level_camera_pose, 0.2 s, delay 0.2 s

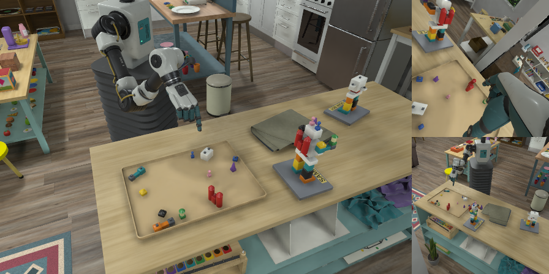R -64 572 822, -1 100 1, 65 1 -76, 72, tips 15 -12 123, 15 106 123, 6 44 74, -10 40 66, -22 39 59. Base. Camera 833, 0 62 79, 100 1 0
R484643456499600501565501424072t500500500i500500500m500500500r500500500l500500500 B500500500

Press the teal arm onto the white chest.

R480651455489599503577510437054t500510502i500488502
